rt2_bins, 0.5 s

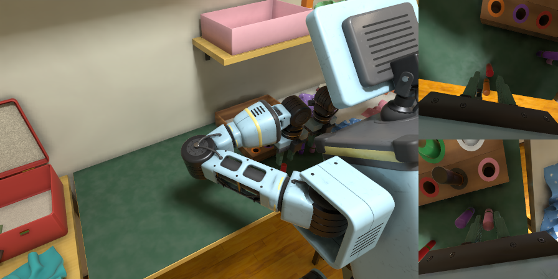R 432 -90 53, 9 0 -100, -1 -100 0, 26. L 367 114 108, 8 -1 -100, -1 -100 1, 36. Base. Camera -148 611 762, 72 -31 -63, -44 -89 -7

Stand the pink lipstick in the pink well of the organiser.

0 128 128 129 128 128 128 227 128 128 128 128 128 128 171 128 128 128
